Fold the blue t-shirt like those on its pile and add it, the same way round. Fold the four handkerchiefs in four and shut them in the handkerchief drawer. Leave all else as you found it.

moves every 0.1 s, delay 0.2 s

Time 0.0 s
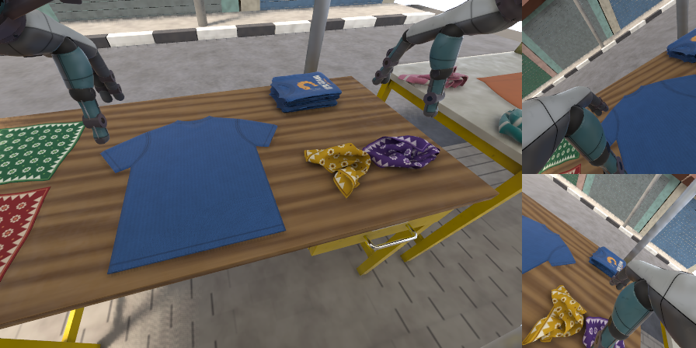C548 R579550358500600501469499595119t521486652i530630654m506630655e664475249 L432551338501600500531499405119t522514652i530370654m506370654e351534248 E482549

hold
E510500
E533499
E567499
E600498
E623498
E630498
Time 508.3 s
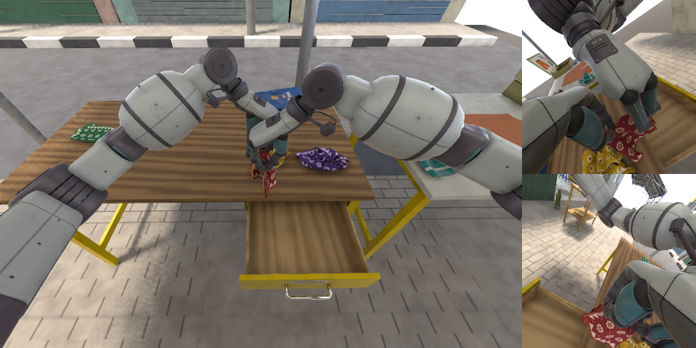C548 R508602355501600504400501502000t522551651i529571654m506569653e631570306 L506603376499600496400499502000t523446651i531429654m506434652e400587314 E500548

B495474500
B495476499
B495477499
B495479500
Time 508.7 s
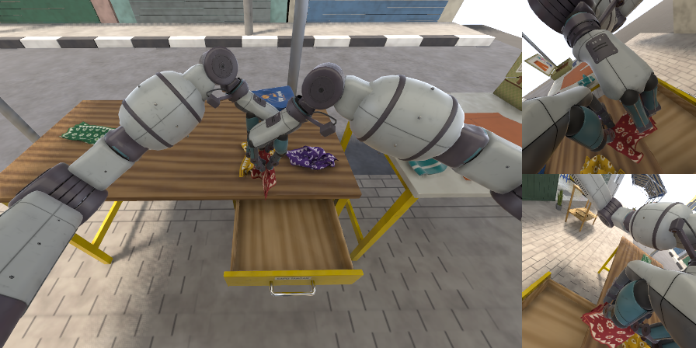C548 R508602355501600504400501502000t522551651i529571654m506569653e631570306 L506603376499600496400499502000t523446651i531429654m506434652e400587314 E500548

B496480500
B496481500
B497483500
B497484500
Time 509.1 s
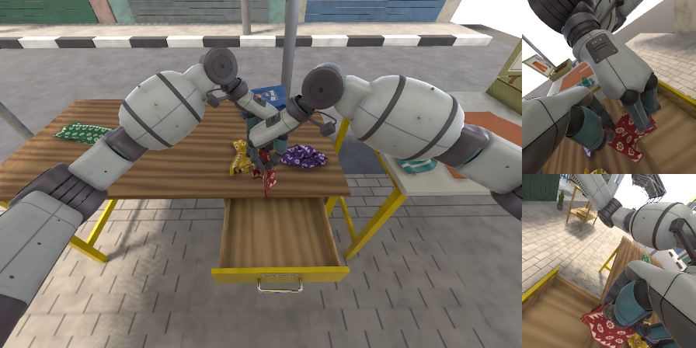C548 R508602355501600504400500502000t522551651i529571654m506569653e631570306 L506603377499600496400499502000t523446651i531429654m506434652e400587314 E500548

B497486499
B497487500
B497489500
B498491500
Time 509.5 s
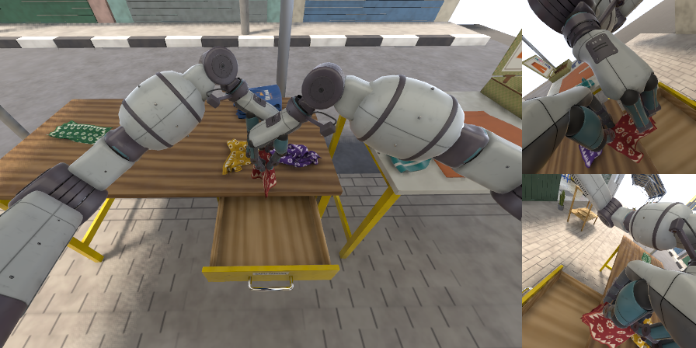C548 R508602355501600504400501502000t522551651i529571654m506569653e631570306 L506603376499600496400499502000t523446651i531429654m506434652e400587314 E500548

B498492500
B499494500
B499495500
hold
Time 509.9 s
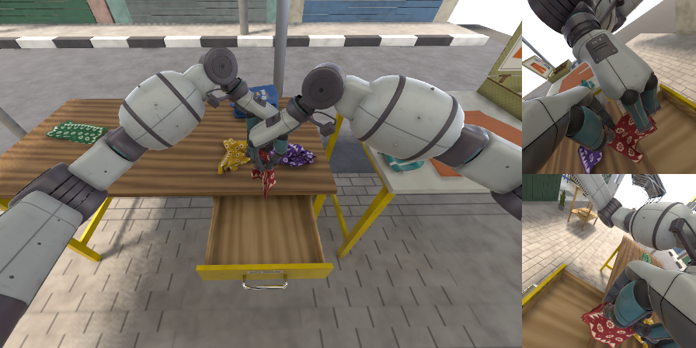C548 R508602355501600504400500502000t522551651i529571654m506569653e631570306 L506603376499600496400499502000t523446651i531429654m506434652e400587314 E500548

B500498500
hold
hold
hold
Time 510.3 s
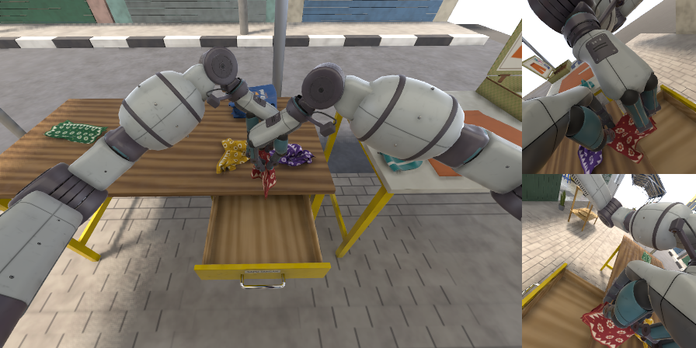C548 R508602355501600504400500502000t522551651i529571654m506569653e631570306 L506603376499600496400499502000t523446651i531429654m506434652e400587314 E500548

hold
hold
E500508
E500524
E500535
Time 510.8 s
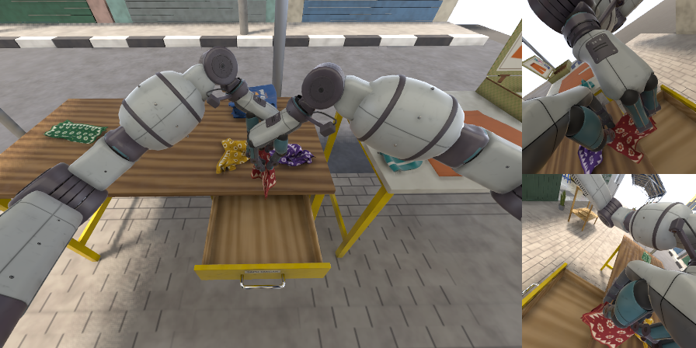C548 R508602355501600504400501502000t522551651i529571654m506569653e631570306 L506603376499600496400499502000t523446651i531429654m506434652e400587314 E500548

E500531
hold
hold
hold
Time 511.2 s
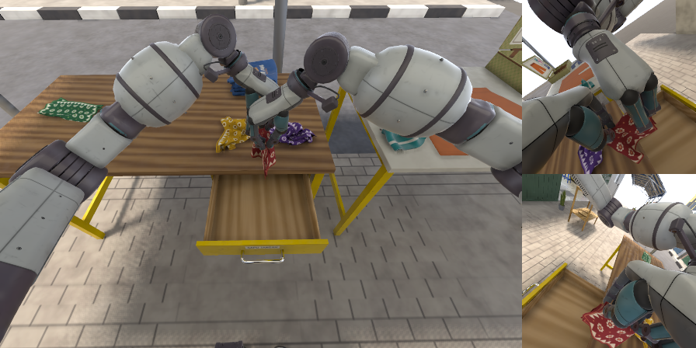C554 R508600357501600504400501502000t522551651i529571654m506569653e631568308 L506602378499600496400499502000t523446651i531429654m506434652e400585316 E500554

hold
hold
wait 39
R493502488 L492503488
R485505476500499500500 L484505476500499500500
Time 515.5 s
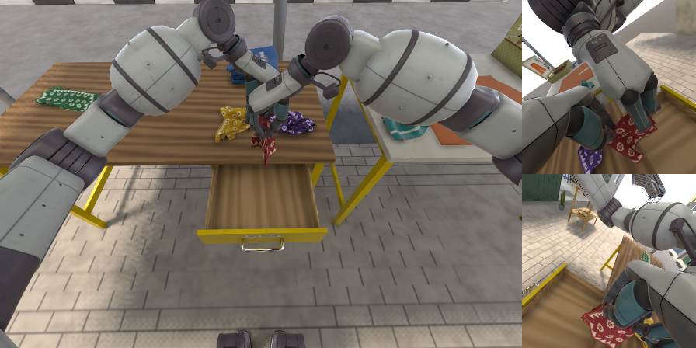C556 R508599357501600504400501502000t522551651i529571654m506569653e631568308 L506601379499600496400499502000t523446651i531429654m506434652e400584316 E500556

R480506468 L480506469
R480505469500499500500 L479505469
R481506470 L480507469500499500500
R482507471500499501500 L482507470
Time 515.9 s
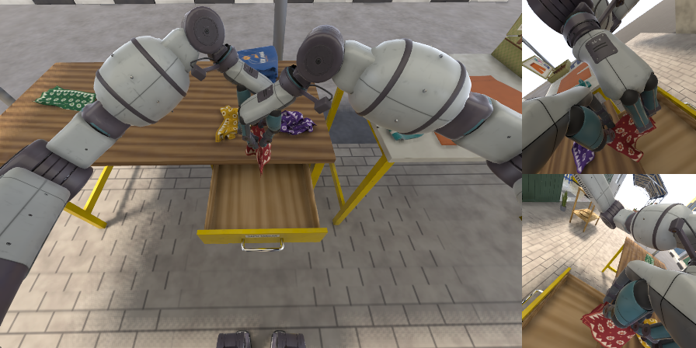C556 R503601348501600504400501501000t522551651i529571654m506569653e631570309 L500603369499600497400499501000t523446651i531429654m506434652e393587311 E500556

R482506471e493505503 L482506471499499500500
R482506470500499500500e492504505 L481506471
R481506469499498500500 L480506470499499499500
R481507471 L480508472
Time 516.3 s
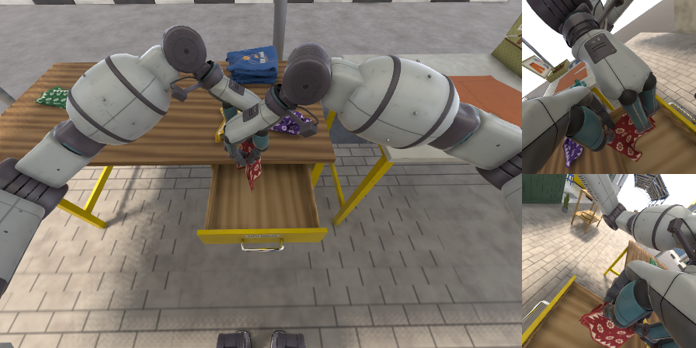C556 R495604335500600504400500500000t522551651i529571654m506569653e628573309 L492606357499600497400499499000t523446651i531429654m506434652e382589301 E500556

R482512482 L481513482
R483519493 L483519494
R484523500 L484523500
R484523501 L484523501e489500485
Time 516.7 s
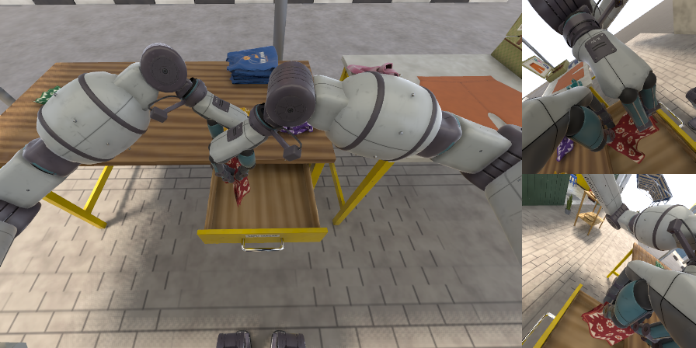C555 R487608326500600503400500498000t522551651i529571654m506569653e623576312 L484610347500600497400500498000t523446651i531429654m506434652e372590291 E500556

R483522500 L484523500
R483521500 L483522499
R483523499 L483522499
R485522499 L484522500
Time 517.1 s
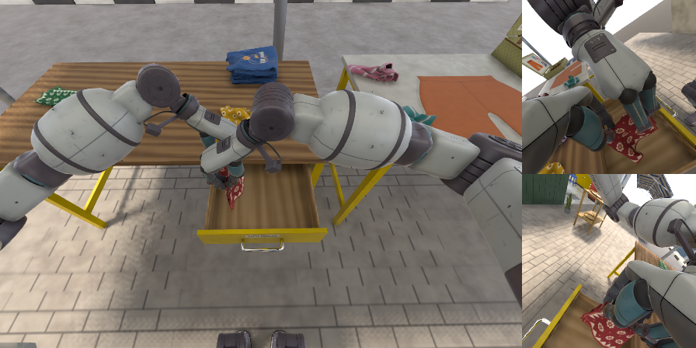C556 R480618326500600503400500498000t522551651i529571654m506569653e617582313 L477620347500600496400500499000t523446651i531429654m506434652e367592284 E500556

R490522500 L490523501
R495523499 L495523500
R499523500 L498523500
R499523500e500508495 L499523500
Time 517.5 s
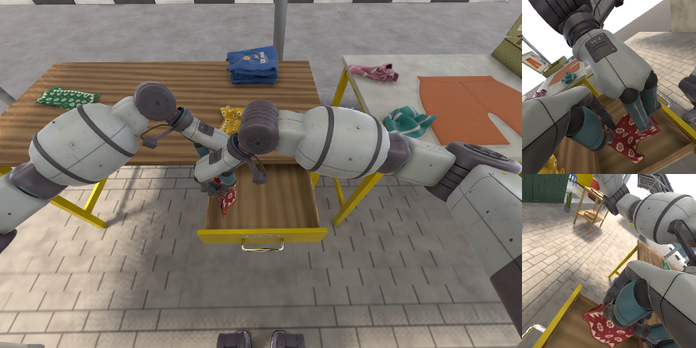C556 R475627326500600503400500498000t522551651i529571654m506569653e612588313 L472629347501600496400501498000t523446651i531429654m506434652e364593278 E500556

R498523500 L498522500
R499522500 L499522500
R505519500501500501500 L505520500500500501500
R513517500501500502500 L513517500501500502500
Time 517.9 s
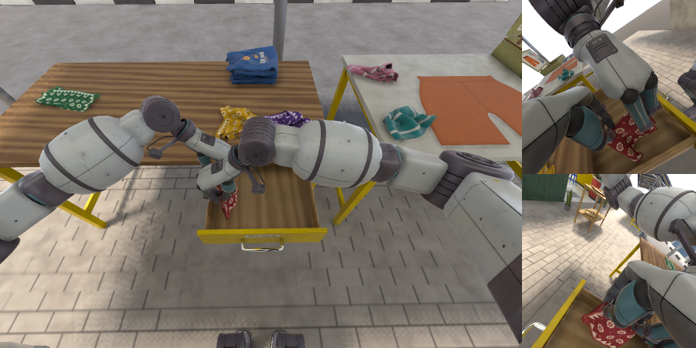C556 R474637326500600503400500498000t522551651i529571654m506569653e611592311 L471639347500600496400500498000t523446651i531429654m506434652e365596275 E500556

R517516500500500503500 L518514500501500503500
R518515500500500503500 L518514500500500503500
R517512500500500503500 L516511501500500503500
R515508500 L515509501
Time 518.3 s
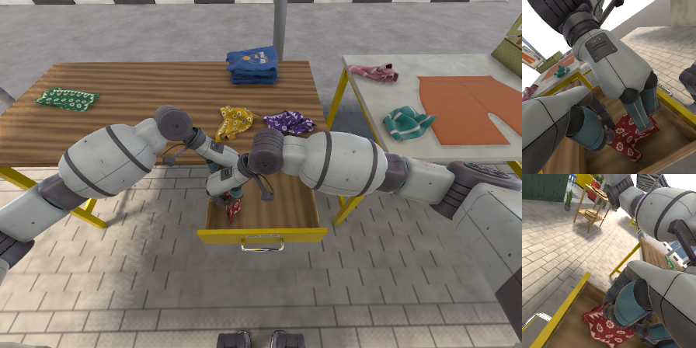C556 R479644326497600503400497498000t522551651i529571654m506569653e615595306 L476646347497600497400497498000t523446651i531429654m506434652e368600276 E500556

R515507500500500502500 L515506501500500502500
R515506500500500502500 L516507499500500503500
R517506500500500502500 L516506500
R516506500500500503500 L516506500500500502500
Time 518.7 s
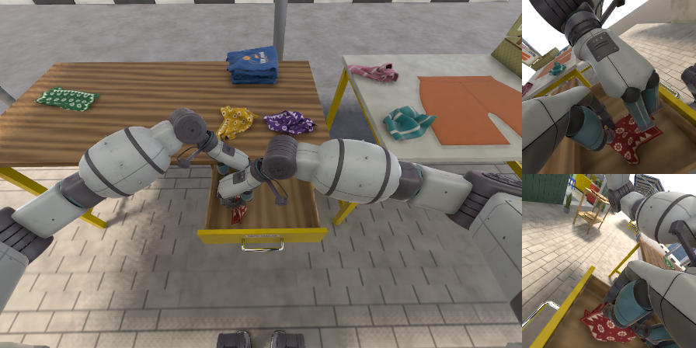C556 R486648326494600503400494498000t522551651i529571654m506569653e623595300 L482650347494600496400494499000t523446651i531429654m506434652e374603280 E500556

R518507500500500503500 L517506500500500502500
R519507501e518494488 L520506500500500503500
R521506501499500502500e518492488 L520506501
R521506501499501503500e518493486 L521505501501500502500
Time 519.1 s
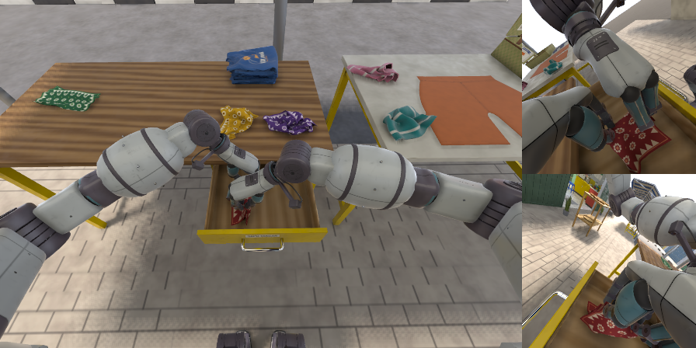C556 R493651326490599504400490498000t522551651i529571654m506569653e630595294 L489653347491599496400490499000t523446651i531429654m506434652e379606284 E500556

R521506500500500503500 L520506500501500503500
R519506500500500502500 L519505500e515503511
R512504500 L512503500500500501500
hold
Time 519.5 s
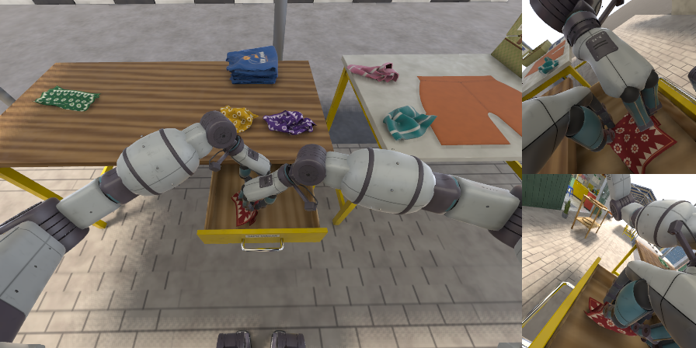C556 R501653326487599503401487498000t522551651i529571654m506569653e637592289 L498655347487599496401486499000t523446651i531429654m506434652e386608288 E500556

hold
L499500500
hold
hold
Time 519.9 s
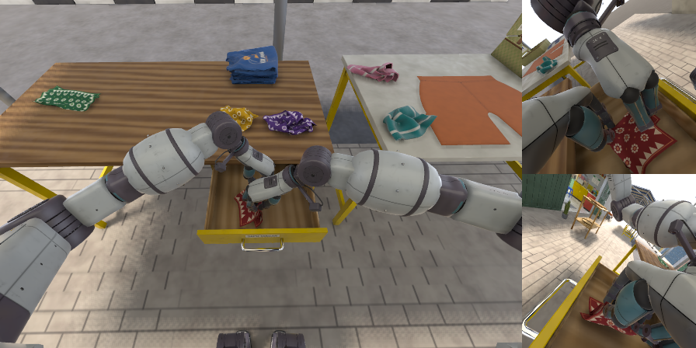C556 R503654326486599503401486498000t522551651i529571654m506569653e640591287 L500655347486599496401486499000t523446651i531429654m506434652e389609290 E500556

R502500500 L501501500
R504501500 L503501500
R505502500 L505502500
R505502500500500501500 L506502500
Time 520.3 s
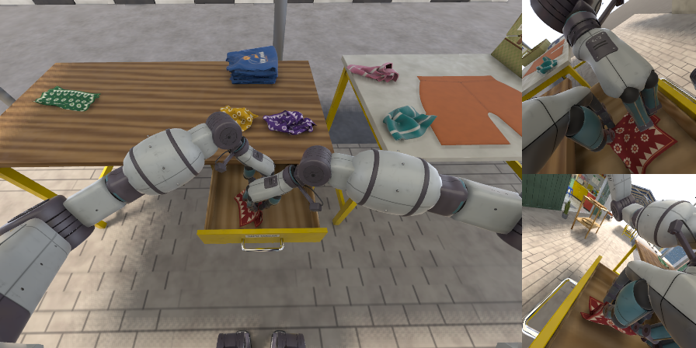C556 R503654326486599503401486498000t522551651i529571654m506569653e640591287 L500656347486599497401486499000t523446651i531429654m506434652e389609290 E500556

R506502500 L506502500
R506502501 L506502500500499501500
R505502501 L506502500
R505502500 L506502500
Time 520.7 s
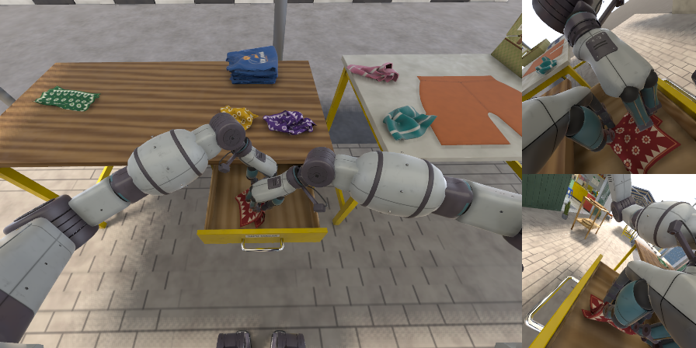C556 R506655326486599503401486498000t522551651i529571654m506569653e641590285 L502656347486599496401486498000t523446651i531429654m506434652e390609291 E500556

R506502500 L505502500
R506502500 L505502500
R506502500 L506502500
R505502500 L506502500
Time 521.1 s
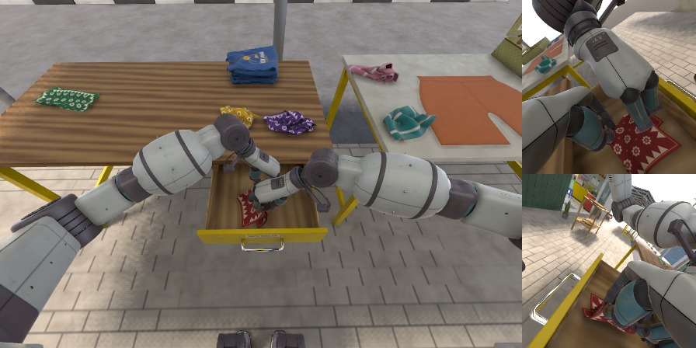C556 R508655327485599503401486498000t522551651i529571654m506569653e643590283 L505657348485599496401485498000t523446651i531429654m506434652e393610292 E500556

R505502500 L506502500
R506502500500500501500 L506502500
R506502500 L505502500
R506502500 L505502500
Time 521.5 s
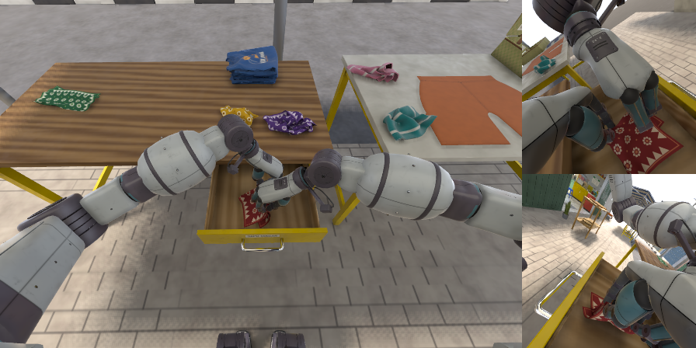C556 R510656327485599503401485498000t522551651i529571654m506569653e644589282 L507658347485599496401485498000t523446651i531429654m506434652e394611293 E500556

R505502500 L505502501500500501500
R505502500 L506502501
R506502500 L506502500
R506502500 L506502499
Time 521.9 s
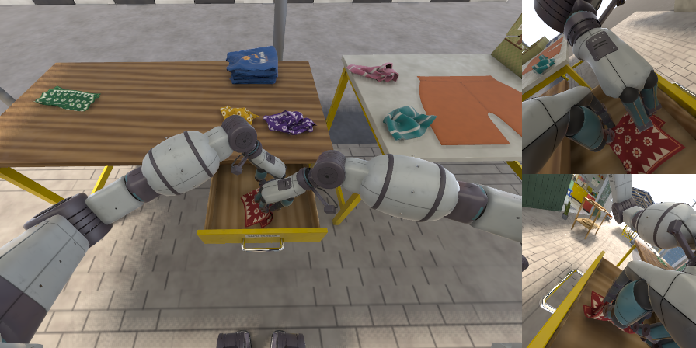C556 R513657327485599503401485498000t522551651i529571654m506569653e646589280 L509659348484599496401484498000t523446651i531429654m506434652e396612293 E500556

R505502500 L506502500
R505502500 L506502500
R506502500 L505503500
R506503500 L505503500
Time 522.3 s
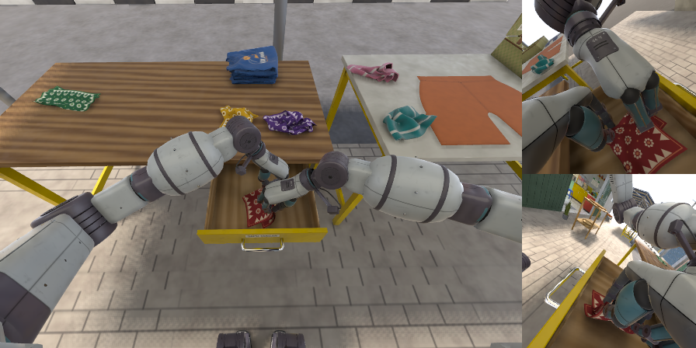C556 R515658327485599503401485498000t522551651i529571654m506569653e647588279 L512660348484599496401484498000t523446651i531429654m506434652e399612294 E500556

R505503500501500501500 L505503500
R505503500 L505503500
R505503500 L505504500
R505504500 L505504500
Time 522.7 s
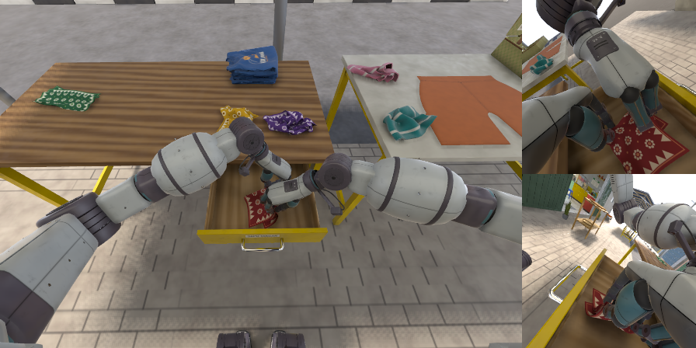C556 R517659327484599504401484498000t522551651i529571654m506569653e648588277 L514661348484599496401484498000t523446651i531429654m506434652e401613295 E500556

R505504500 L505504500500500501500
R505504500 L505503500
R505503500 L505503500
R505503500 L505503500
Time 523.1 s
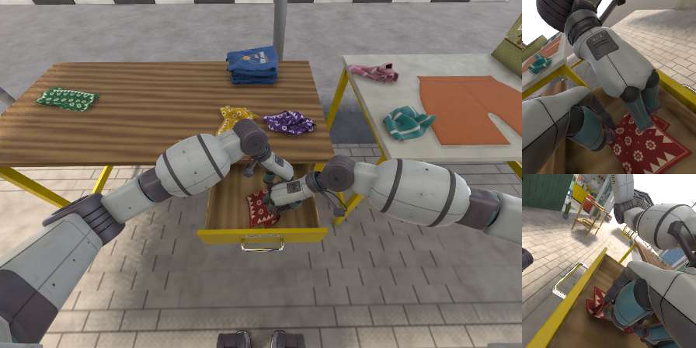C556 R519660327484599504401484498000t522551651i529571654m506569653e649587276 L516663348484599496401484498000t523446651i531429654m506434652e403614295 E500556

R505503500 L505503500
R505503500 L505503500
R505503500 L505503500
R505503500 L504503500
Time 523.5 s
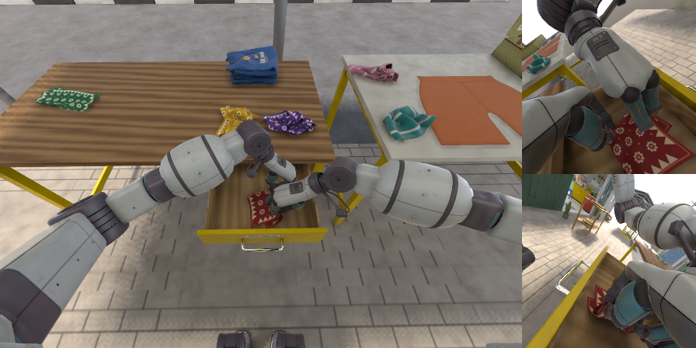C556 R521662327484599504401484498000t522551651i529571654m506569653e650587275 L518664348484599496401484498000t523446651i531429654m506434652e404615296 E500556

R505503500 L504504501
R505503500500500501500e502497499 L505504500
R505504500 L505503500
R505504500i501483493m500493497 L505503500
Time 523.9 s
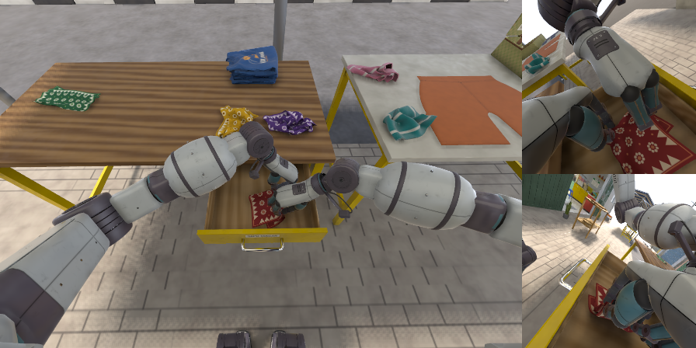C556 R523663327484599504401484498000t522551651i529571654m506569653e651587273 L520665348484599496401483498000t523446651i531429654m506434652e406615296 E500556

R505503500 L505503500
R505503500 L506503500500500501500
R505504500 L505503500
R505504500 L505504500
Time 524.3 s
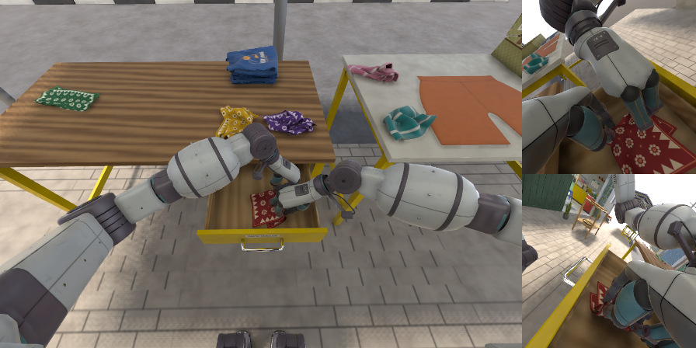C556 R525664327483598504401483498000t523551651i531570654m506569653e652586272 L522666348483599496401483498000t523446651i531429654m506434652e408616296 E500556

R505503500 L504504500
R505503500 L505503500
R505503500 L505503500
R505504500 L505503500
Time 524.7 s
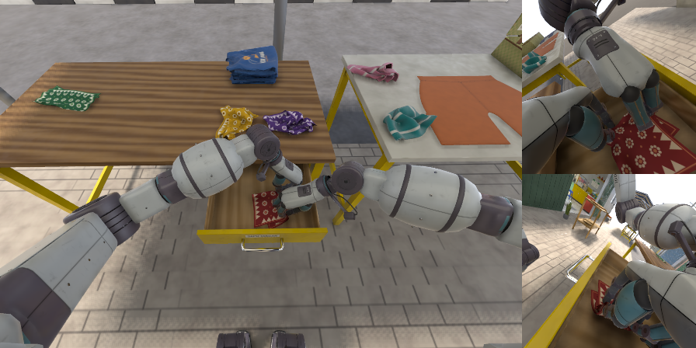C556 R527666327483598504401483498000t522551651i531570654m506569653e653586271 L524668348483598496402482498000t523446651i531429654m506434652e410617297 E500556

R505504500 L505503501
R505503500 L505503501
R505503500 L505504500
R505503500t502521492 L505504500
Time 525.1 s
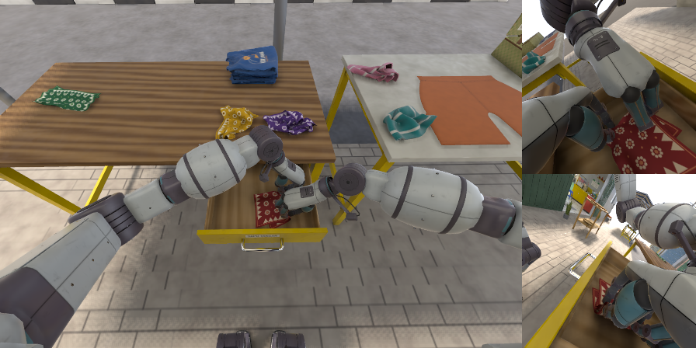C556 R530667327483598504401483498000t522551651i531570654m506569653e654586270 L526669348483598496402483498000t523446651i531429654m506434652e412617297 E500556

R505504500 L505504500
R505504501 L505503500
R505504500 L505503500
R504503500t502521491m500492497 L504503500
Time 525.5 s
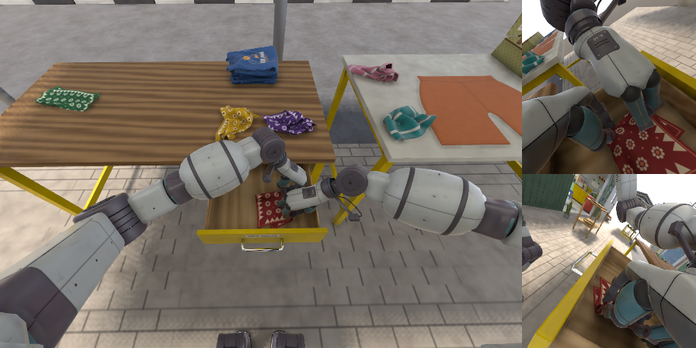C556 R532669327483598504402483498000t523551652i531570654m506569654e654585269 L528671348483598496402482498000t523446651i531429654m506434652e414618298 E500556

hold
R500500500i498483493
hold
hold
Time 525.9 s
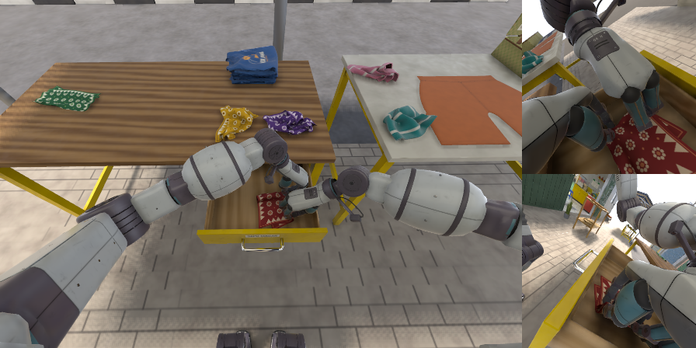C556 R533670327483598504401483498000t523551652i531570654m505569654e655585268 L530672348483598496402483498000t523446651i531429654m506434652e415618298 E500556

hold
R501503500499500499500i500482493 L501503500500500498500
R501506500499500497500 L501505500500500497500
Rt502514494i500487495m501496497 L501504500500500497500t501487495i499513496m500501500
R501501500t500502499i500496498m501501499 Lt500501499i499504498m500497501
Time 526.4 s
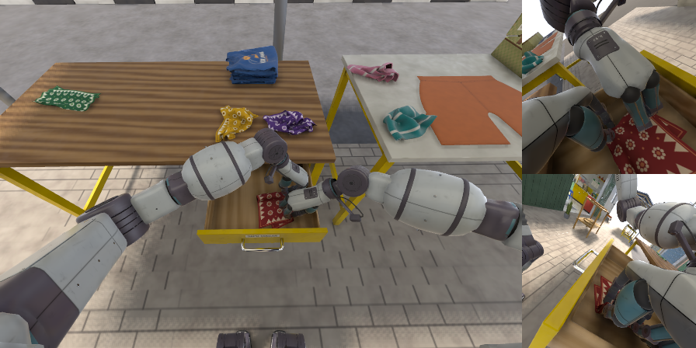C556 R533670327483599504401483498000t522551652i529571654m505568654e654585268 L530672348484599496401484498000t523446651i531429654m506434652e415619297 E500556

Rt499493502i500502500m500504501 Lt499510502i499499500m500494502
Rt499492502i500503500m500505501 Lt499511502i499498500m500493502
Rt499491502 Lt499511503i500497501
Rt500496500m500502500 Lt500505501
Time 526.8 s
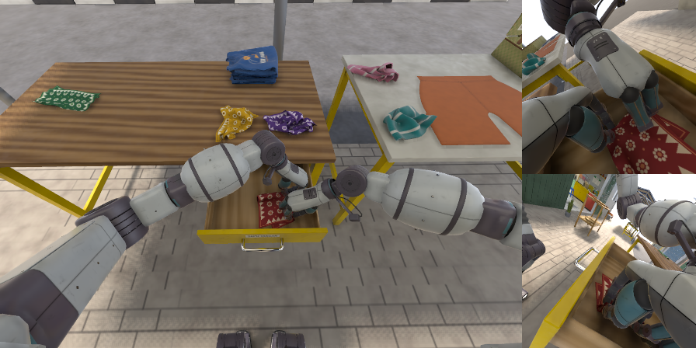C556 R533671327485599503401485499001t522549652i530571654m506570654e654586269 L530673348486599496401486498000t522449651i530430654m506431653e415620296 E500556

Rt500499500 Lt500501500
R500499500t500499500i500501500m500501500 Li500499500
Rt500496500i500505500m500504500 L501499500t500503500i500496500m500496500
Rm500504500 Lt500505500i500495500m500495500
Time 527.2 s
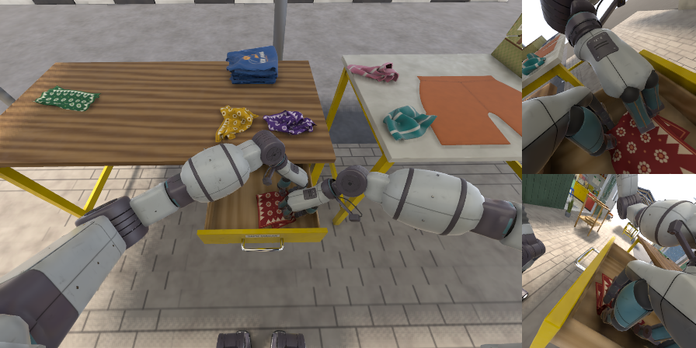C556 R533671327485599503401485499011t521542653i530573654m506574654e654586269 L530673348486599496401486498011t521458654i530427655m506426654e415620296 E500556

R501500500
hold
hold
hold
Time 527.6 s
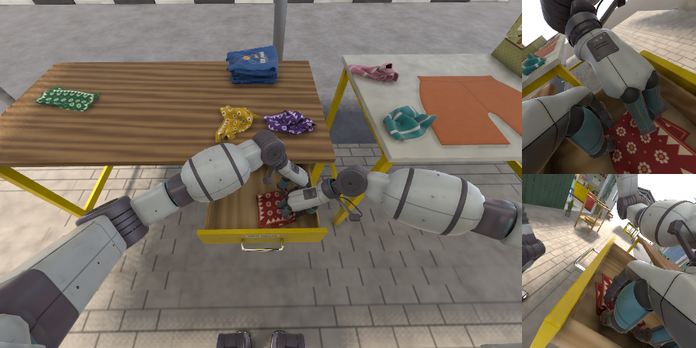C556 R534671327485599503401485499019t521538653i530578654m506578654e654585269 L530673348486599496401486498019t521462653i530422655m506422654e415619296 E500556

hold
R500499500t500498500i500501500m500502500 L501499500t500501500i500499500m500499500
R500498500500500499500t500497500i500503500m500503500 L501499500500500499500t500503500i500497500m500497500
R501498500500500498500m500503500 L501498500500500498500
R500496500500500497500 L500496500500500498500
R500494500500500497500 L499494500500500498500
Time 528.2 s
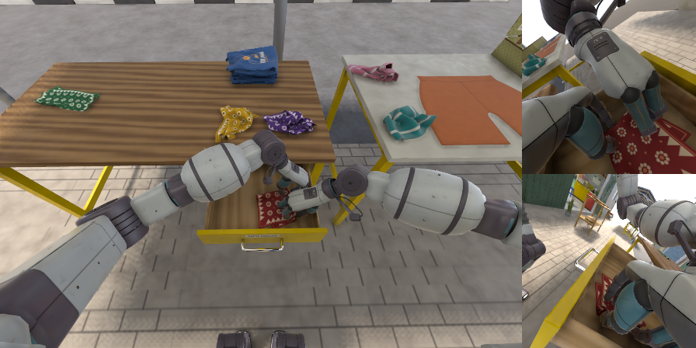C556 R534671327486599503401486499024t521536653i530580654m506580654e654585269 L531672348487599496401487498024t521464653i530420655m506420654e415620296 E500556

R499489501500500497500 L499490500500500497500
R499486500500500497500 L499486500500500496500
R499483500500500497500e501490507 L499483500500500496500
R498482500500500496500t501498500i500501500m500502500 L498482500500500497500t500501500i500499500m500499500
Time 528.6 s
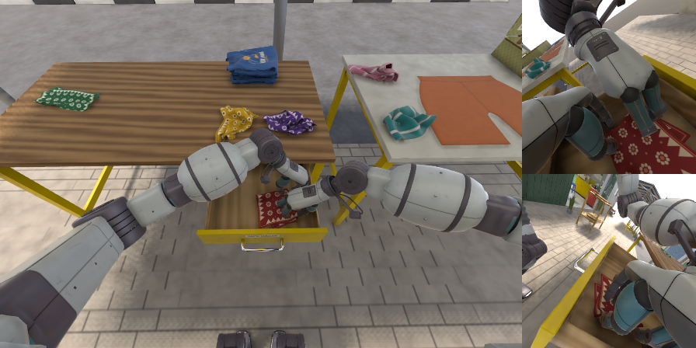C556 R534667327490599503400490498026t521535653i530581654m506581654e654584270 L531669348491600496400491498026t521465653i530419655m506419654e413620295 E500556

R493475500500499496500i500502500 L493476500500500497500t500502500i500498500m500498500e488491502
R488468500499499496500 L488469500500500496500
R486464501500500496500t500499500 L485464500500500496500
R485465500500500497500t500498500i500502500m500502500 L485465499499500497500i500499500
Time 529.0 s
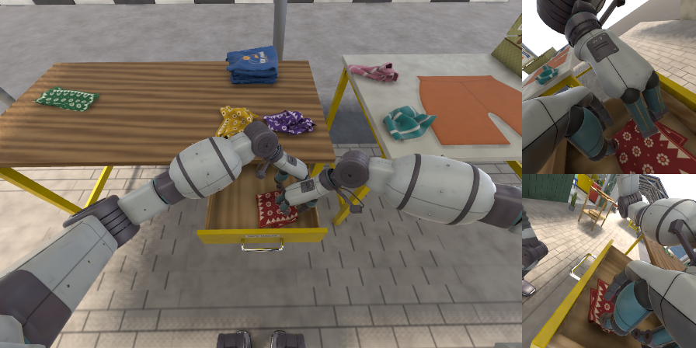C556 R532658327496600503400496498029t521534653i530582654m506583654e654580273 L529660348496600497400496498028t521466653i530418655m506417655e410618296 E500556

R483466500500500498500t500496500i500503500m500503500 L484466500t500503500i500497500m500497500
R481468500t500497500 L481468500500501499500
R480468501 L480468500
R480468500 L479469500499500500500
